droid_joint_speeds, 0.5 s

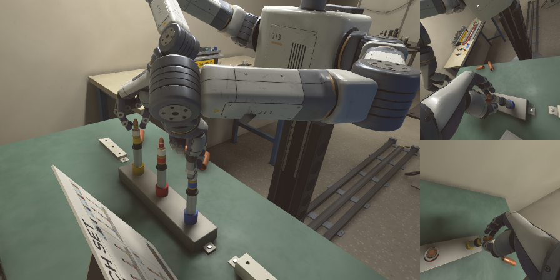R joints 116 19 -121 100 77 -81 118, 580 -102 185, 0 0 -100, 79 -62 0, 16, tips 15 31 125, 24 63 125, 6 63 125, -10 42 60, -22 40 54. L joints 90 24 -89 58 126 -99 -102, 578 127 181, 0 -1 -100, 75 66 -1, 23, tips 15 -28 124, 24 -66 125, 6 -66 125, -10 -40 66, -21 -39 60. Torso joints 691. Base. Camera 879 488 502, -60 -64 -48, -75 66 7

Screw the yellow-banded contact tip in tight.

[0.04, 0.51, -0.10, 0.18, -0.08, 1.16, -1.80, 0.84, 0.000, 0.000, 0.000, 0.000, 0.000, 0.000, 0.000, -0.003, 0.002, 0.000, 0.000, 0.002, -0.001, 0.000, 0.002, 0.00, 0.00, 0.00, 0.00, 0.00, 0.00, -0.01, 0.76, 0.000, 0.000, 0.000, 0.000, 0.000, 0.000, 0.000, 0.000, 0.000, 0.000, 0.000, 0.000, 0.000, 0.000, 0.000, 0.002, 0.000, 0.000, 0.000]
